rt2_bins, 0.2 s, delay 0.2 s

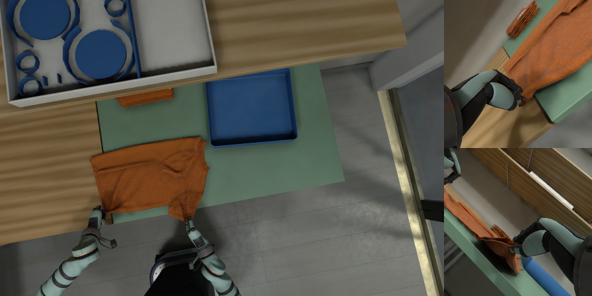R 483 -156 64, 74 22 -63, 61 17 77, 0, tips 13 34 105, 18 41 105, 3 40 105. L 564 172 36, 9 0 -100, -100 -1 -9, 0, tips 13 -39 102, 18 -46 105, 4 -45 104. Base. Camera 606 -307 1244, 11 -2 -99, -18 -98 0

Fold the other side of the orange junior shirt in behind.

0 124 123 136 124 140 123 255 128 128 128 128 128 128 128 128 128 119 123 129 129 127 128 255 128 128 128 128 128 128 128 128 128 128 128 128
